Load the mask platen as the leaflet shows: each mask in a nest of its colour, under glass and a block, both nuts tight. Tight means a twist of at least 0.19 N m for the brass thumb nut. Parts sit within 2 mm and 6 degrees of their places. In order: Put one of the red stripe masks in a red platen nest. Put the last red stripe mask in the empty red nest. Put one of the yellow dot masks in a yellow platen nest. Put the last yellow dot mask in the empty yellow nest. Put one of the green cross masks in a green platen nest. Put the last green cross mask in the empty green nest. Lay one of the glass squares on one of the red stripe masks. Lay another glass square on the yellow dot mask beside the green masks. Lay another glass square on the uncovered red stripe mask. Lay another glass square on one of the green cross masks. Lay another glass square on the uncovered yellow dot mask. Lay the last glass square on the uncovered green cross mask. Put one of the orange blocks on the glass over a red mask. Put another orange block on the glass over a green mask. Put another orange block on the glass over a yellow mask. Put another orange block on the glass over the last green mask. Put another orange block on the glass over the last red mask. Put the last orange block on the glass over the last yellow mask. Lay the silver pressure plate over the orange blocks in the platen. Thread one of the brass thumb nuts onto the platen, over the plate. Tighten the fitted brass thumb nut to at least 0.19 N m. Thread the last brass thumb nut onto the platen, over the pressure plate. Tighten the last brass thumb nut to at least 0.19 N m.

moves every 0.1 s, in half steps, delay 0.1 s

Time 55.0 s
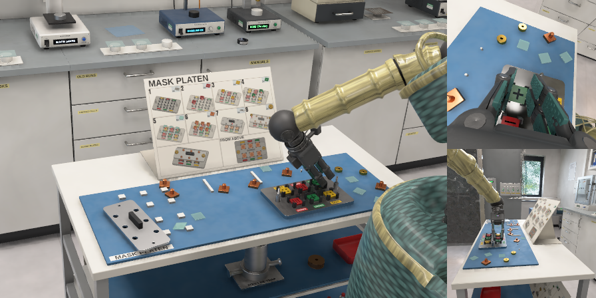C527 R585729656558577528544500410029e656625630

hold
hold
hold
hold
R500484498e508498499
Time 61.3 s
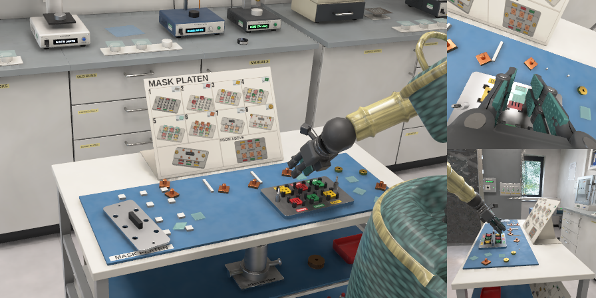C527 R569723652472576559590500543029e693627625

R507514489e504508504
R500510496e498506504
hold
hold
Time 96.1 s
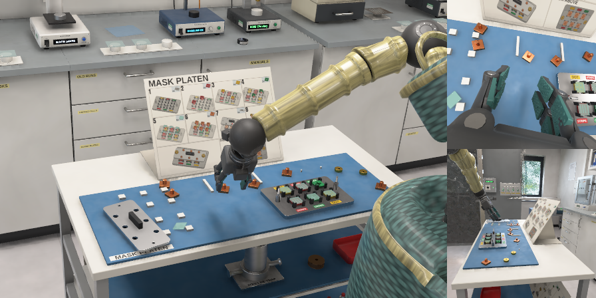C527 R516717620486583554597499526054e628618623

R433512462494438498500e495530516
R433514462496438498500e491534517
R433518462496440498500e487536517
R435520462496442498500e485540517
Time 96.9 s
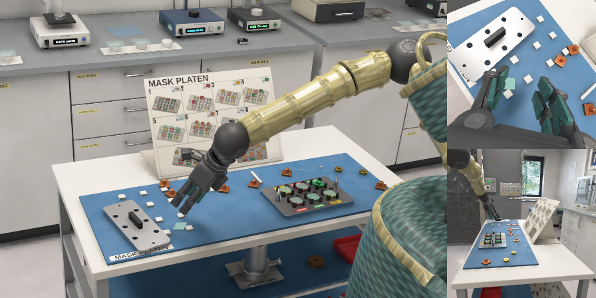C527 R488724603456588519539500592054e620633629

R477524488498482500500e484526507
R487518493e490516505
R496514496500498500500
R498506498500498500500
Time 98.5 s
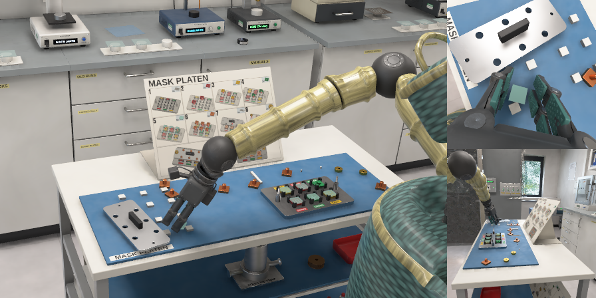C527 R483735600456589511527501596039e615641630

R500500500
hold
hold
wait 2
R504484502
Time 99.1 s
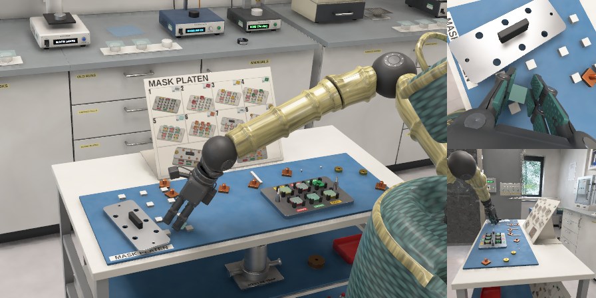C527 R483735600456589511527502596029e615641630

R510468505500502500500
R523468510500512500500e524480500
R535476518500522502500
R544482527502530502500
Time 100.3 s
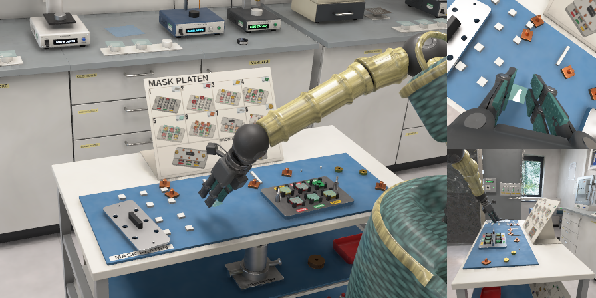C527 R508724614466586537575502567029e632626629

R554490528502540500500e520480493
R554492528504538500500e516484493
R554490530504538500500e516484493
R554490528504538500500e516484493
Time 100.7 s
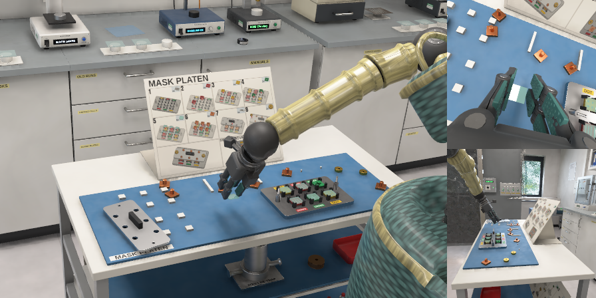C527 R520722621477585547591501542029e638622627

R554492528504538500500e514486495
R554494528504538500500e514488495
R554494528504538498500e512488495
R556494528504540498500e512490495
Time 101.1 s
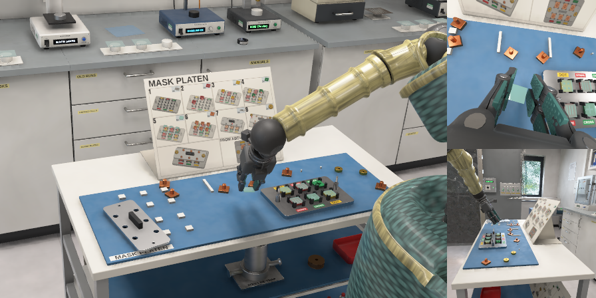C527 R531720628490584554599502515029e642619626

R556494530504540498500e512490495
R554494530502538498500e514492495
R554494528502538498500e514492497
R556496528504538498500e512494499
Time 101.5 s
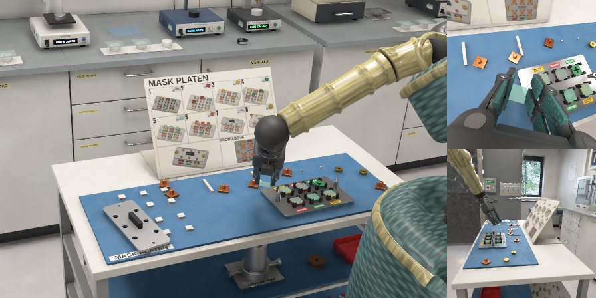C527 R545719635509582556599501483029e646617625

R556496528504540498500e512496499
R554498528504540498500e512500499
R554498528504538496500e512500501
R556500528502538496500e514502501
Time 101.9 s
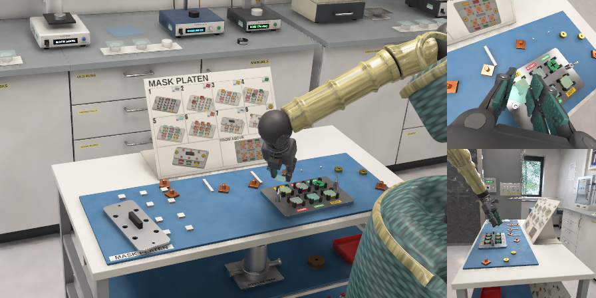C527 R557718642526580554590501456029e650617626

R556500528502538498500e514502501
R554502528502538498500e514504503
R554502526502538496500e514506505
R554508526502538496500e514510505
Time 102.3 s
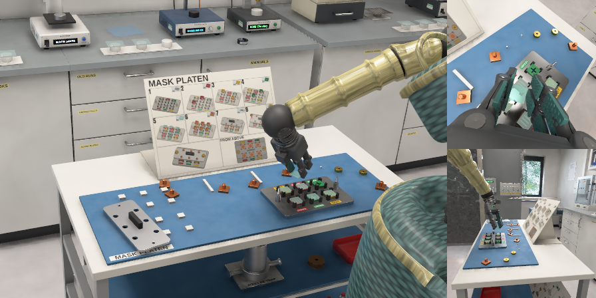C527 R569718648541579545573500432029e654618626

R554510526504538496500e512510505
R548512523502534496500e513512507
R539514519502530496500e511514509
R533520516502522498500
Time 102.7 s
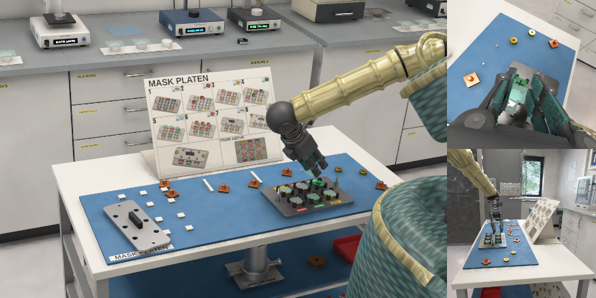C527 R580720653554577534553500415029e656620628

R523526512500512498500
R513522507500504500500
R504516502
R500508498
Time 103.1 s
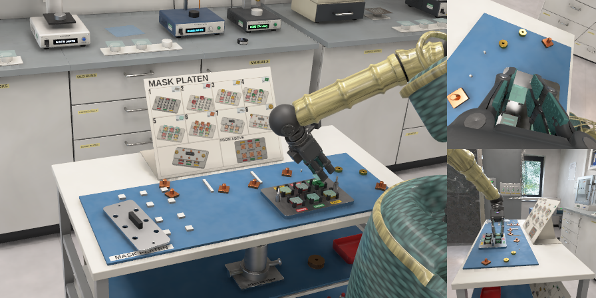C527 R585725656557577529546500411029e657622629

hold
hold
R500500500
R500504500500502500500
R502508502
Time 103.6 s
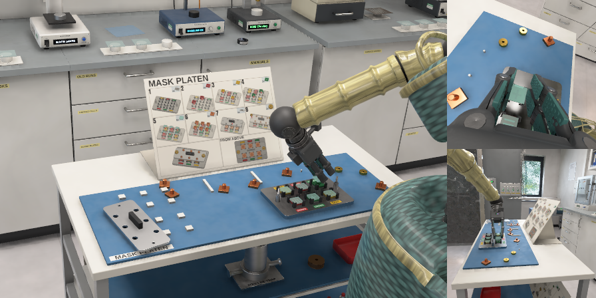C527 R585726656557577529546500411029e657623629

R502510502
R500510500
R498510500e498510504
R498512500e500512506
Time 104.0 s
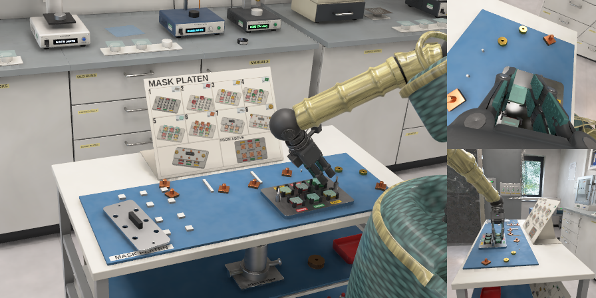C527 R585728656557577529545500411029e656624630

R500510500
R502504500500500500510
R502502500502500500506
hold
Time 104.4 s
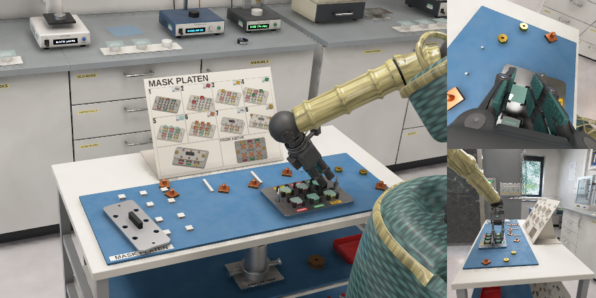C527 R585730656557577529545500411038e656625630

hold
hold
hold
R498482502
R493468509500494500500
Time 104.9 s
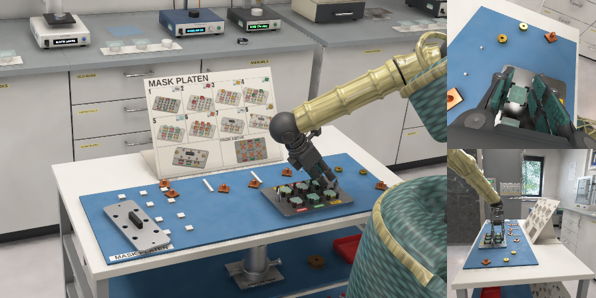C527 R585730656557577529545500411036e656625630

R479472519500478500500e502488494
R466486534500458500519e500496498
R457496545500446500500e502498498
R453498549500440500500e506500500
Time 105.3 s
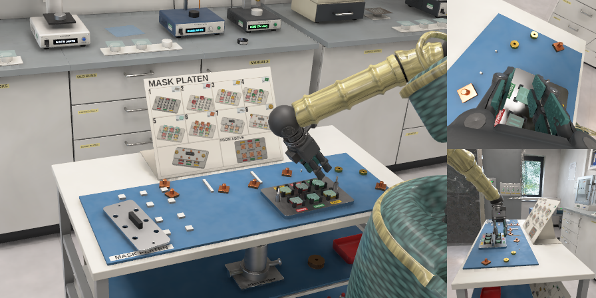C527 R581725660552577538559500419036e657623629

R451500549502436500500e514502501
R451502549502438500500e520506503
R457506543502444500500e522512505
R464508536500452500500
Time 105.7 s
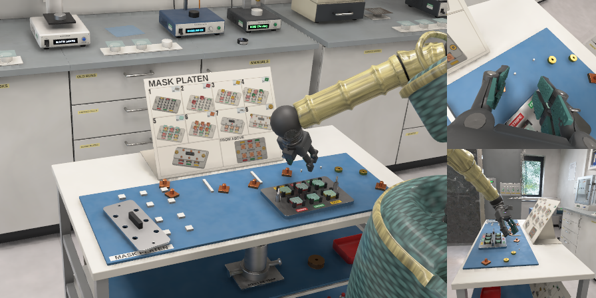C527 R570725671531577557588500453054e659623629

R472510526500462502500
R479512519500470502500
R487512511500482502500
R494510506500492502500
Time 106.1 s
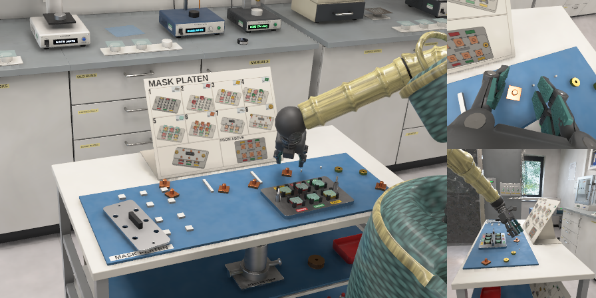C527 R564727678513577563598499480054e662625630

R498506502
hold
hold
hold
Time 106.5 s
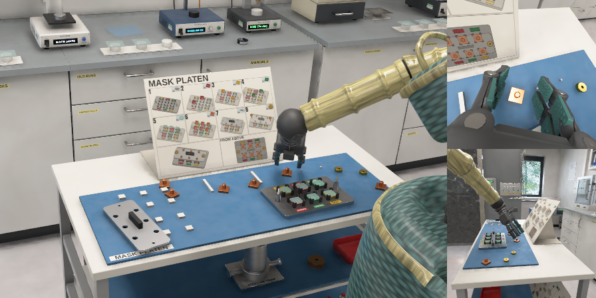C527 R563729678510577563599500484054e663626631

R500514498500500500485e496508504
R500528498e493518509
R500530500e491518509
R498520500e492512507
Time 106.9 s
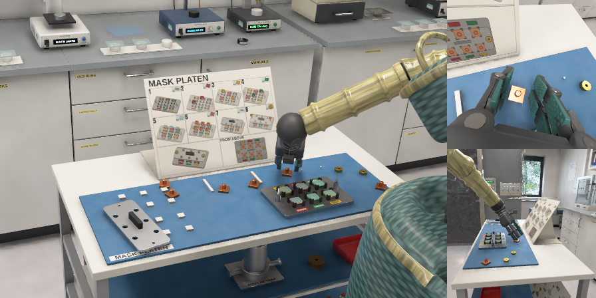C527 R563733678510577563599500484039e662628631

R498510500e494504502
R500506498e496506502
R500504498
hold
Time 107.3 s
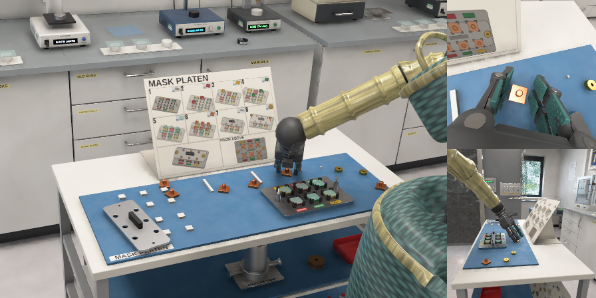C527 R563735678510577563599500484039e661629632

R500500500
R500500500500500498481
hold
hold
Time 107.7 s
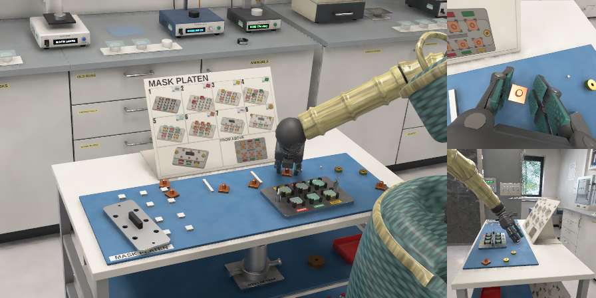C527 R563735678511577563599499484033e661630632

hold
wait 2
R500486496
R501472492500498500500
R503468480500488500500
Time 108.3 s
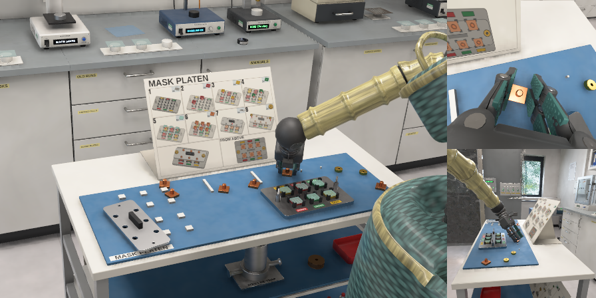C527 R563735678511577563599499484029e661629632

R506474468500478500500e543486489
R511478459500472502500e557490488
R513480453500470502500e559490486
R513482449500468500500e559490486
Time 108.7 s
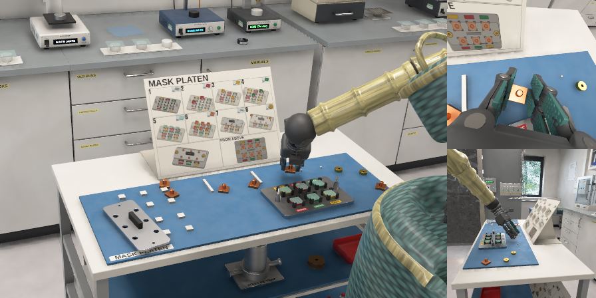C527 R565729672502577564600500498029e669625630

R511482449500468500500e559494486
R511484451500468500500e559496484
R513486451500468500500e559496482
R511490453500470500500e553500484
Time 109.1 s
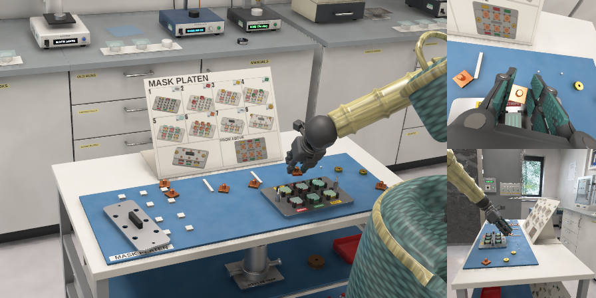C527 R568725660484576563597500525029e685623625

R509494459500474500500e545504489
R508502467500480500500e534506492
R504504476498486500500e524506494
R503508486
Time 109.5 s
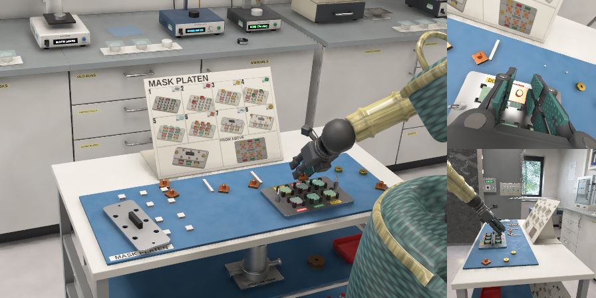C527 R570724652473576559591500542029e693624624

R500508496
R498508500
R500502500
hold
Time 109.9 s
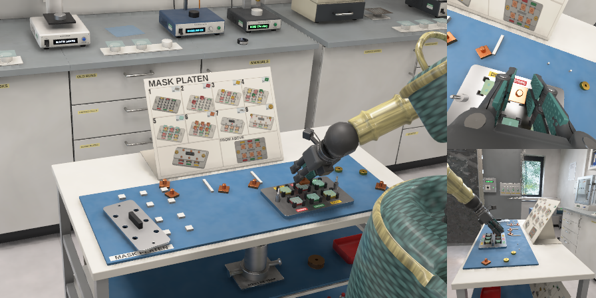C527 R570726651472577558590500543029e693625624

R500498498
hold
R498504500
R500506500
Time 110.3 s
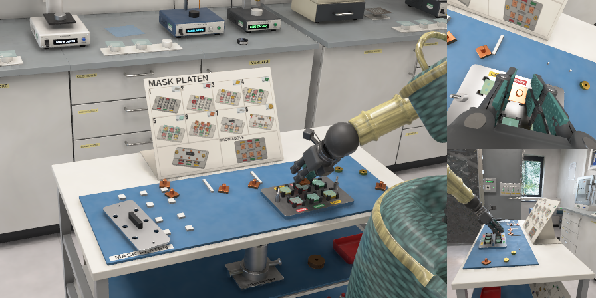C527 R570726651472577558590500543029e693625624

R500508500
R500508500
R500508500
R500508498
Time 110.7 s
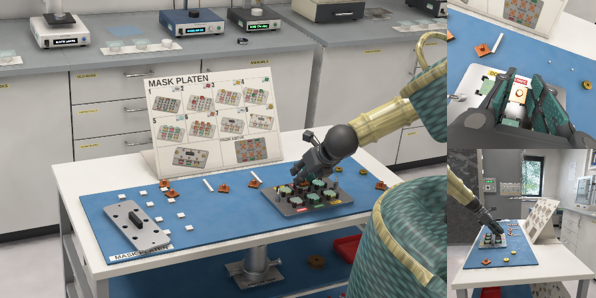C527 R570727651472577558590500543029e692626625

R500506498
R500504500500500500510
R500502500500500500506
hold
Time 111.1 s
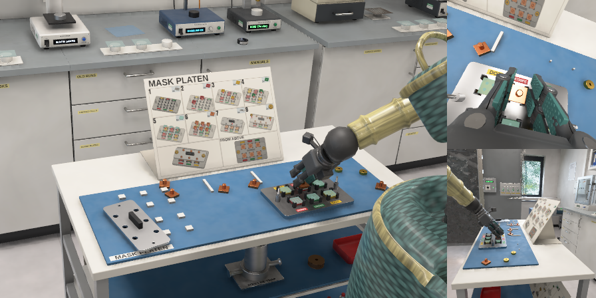C527 R570729651472577558590500543029e692626625

hold
hold
hold
R498484498
R498466498500502500500e503486490
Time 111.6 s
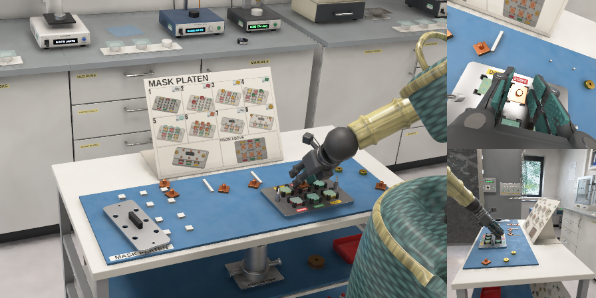C527 R570729651472577558590500543035e692626625

R492456501500512500500e487476491
R482458503500522500519e462470497
R462470509500528500500e430472505
R449482511500532498500e404474508
